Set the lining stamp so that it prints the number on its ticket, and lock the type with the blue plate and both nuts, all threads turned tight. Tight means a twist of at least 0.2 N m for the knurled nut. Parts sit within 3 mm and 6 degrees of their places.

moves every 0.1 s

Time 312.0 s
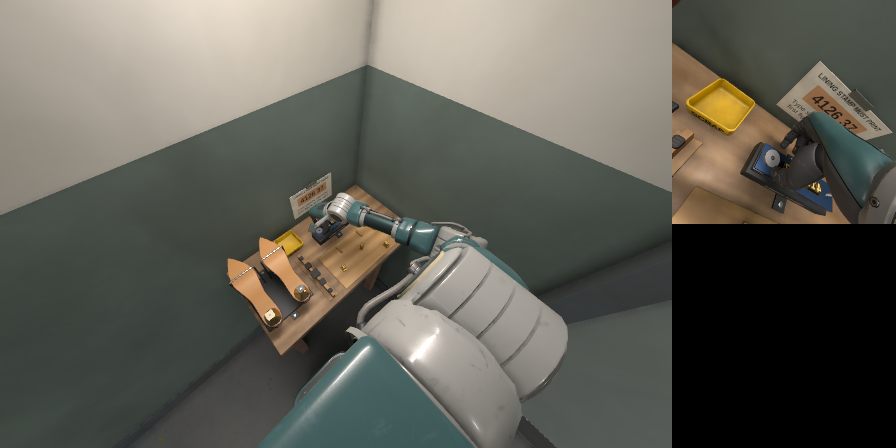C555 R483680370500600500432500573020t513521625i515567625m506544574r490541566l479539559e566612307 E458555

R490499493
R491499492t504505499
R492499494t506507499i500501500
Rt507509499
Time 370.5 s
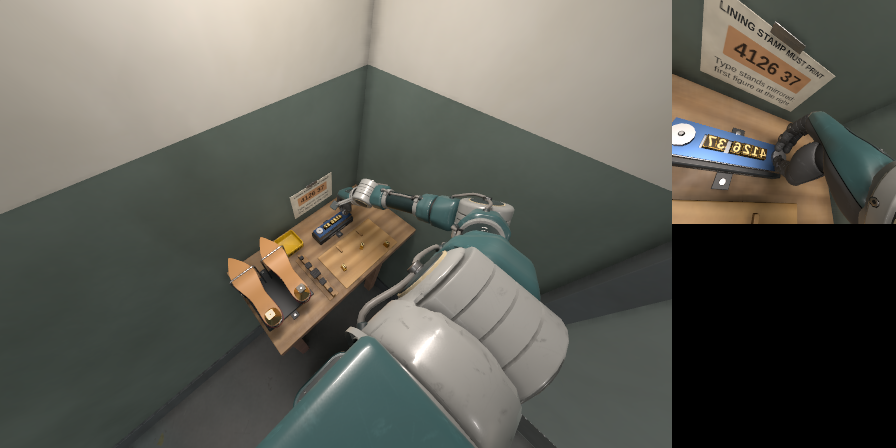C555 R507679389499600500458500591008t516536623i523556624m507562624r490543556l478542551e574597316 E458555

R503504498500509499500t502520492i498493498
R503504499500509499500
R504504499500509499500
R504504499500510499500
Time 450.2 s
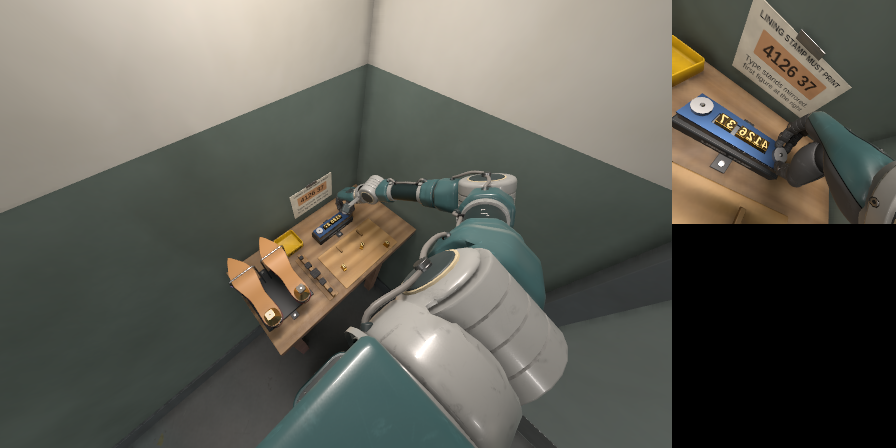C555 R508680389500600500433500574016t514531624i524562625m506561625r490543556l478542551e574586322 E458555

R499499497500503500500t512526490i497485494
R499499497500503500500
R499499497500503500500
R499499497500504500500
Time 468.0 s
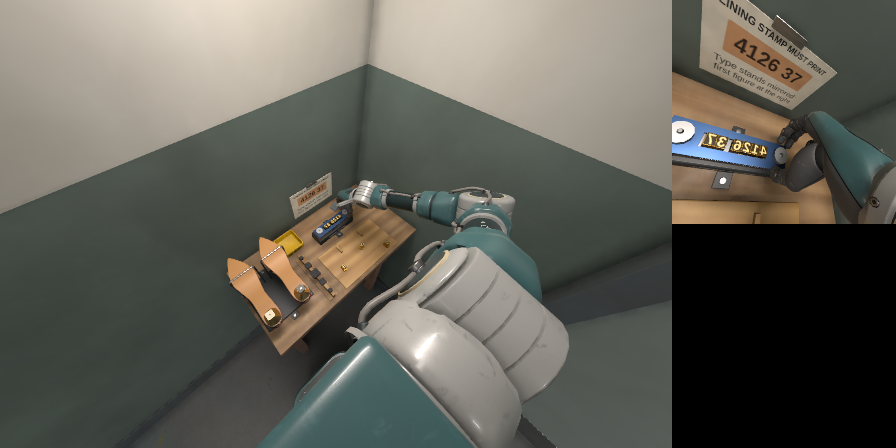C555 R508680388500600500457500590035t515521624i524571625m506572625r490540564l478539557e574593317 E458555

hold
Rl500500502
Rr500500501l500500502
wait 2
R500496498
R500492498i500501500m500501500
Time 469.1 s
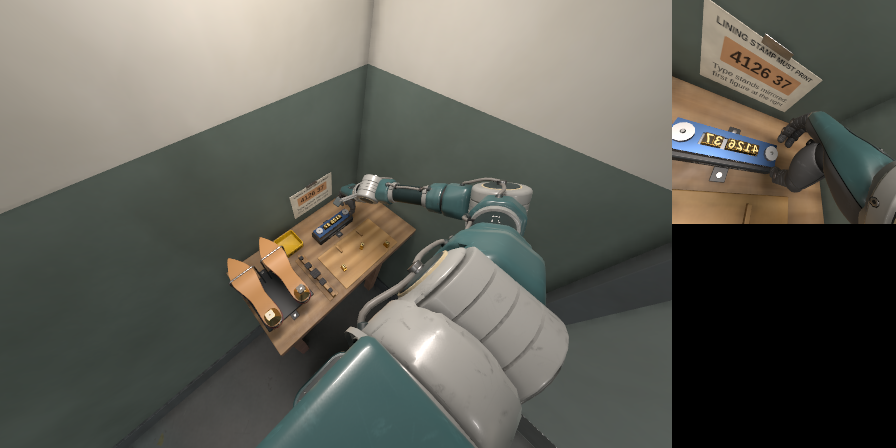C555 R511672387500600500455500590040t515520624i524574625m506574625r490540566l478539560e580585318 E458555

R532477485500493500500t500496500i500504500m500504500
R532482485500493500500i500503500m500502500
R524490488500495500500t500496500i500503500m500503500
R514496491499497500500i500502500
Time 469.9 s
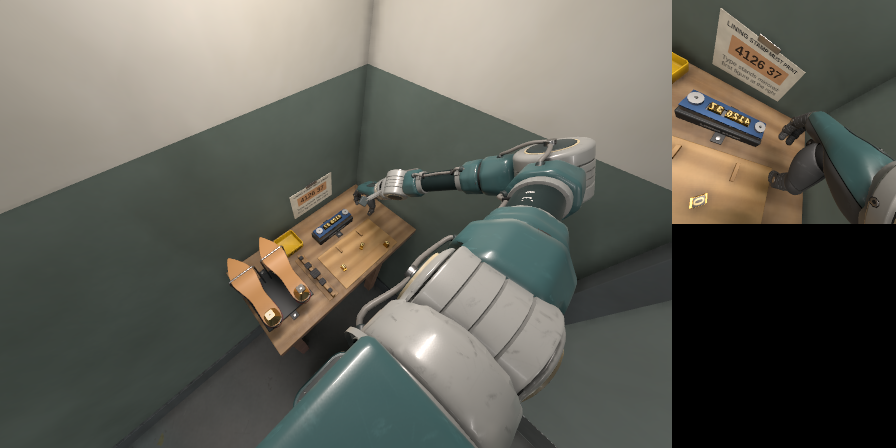C555 R525664381500600499447500585050t514514624i524579625m507579625r490540566l478539560e588564318 E458555

hold
hold
hold
hold
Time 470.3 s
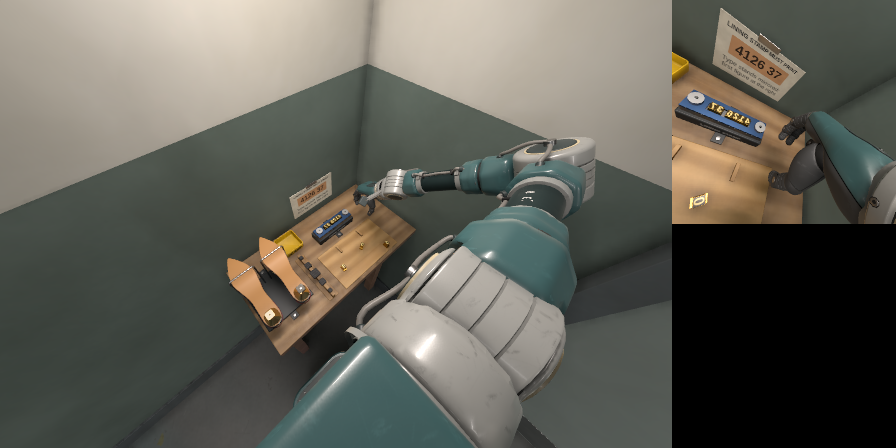C555 R525664381500600499447501585050t514514624i524579625m507579625r490540566l478539560e588564318 E458555

hold
hold
hold
hold
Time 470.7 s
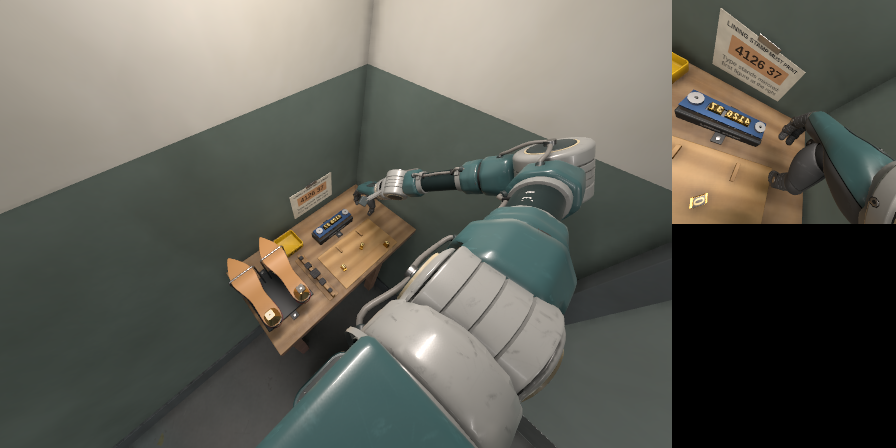C555 R525664381500600499447501585050t514514624i524579625m507579625r490540566l478539560e588564318 E458555

done
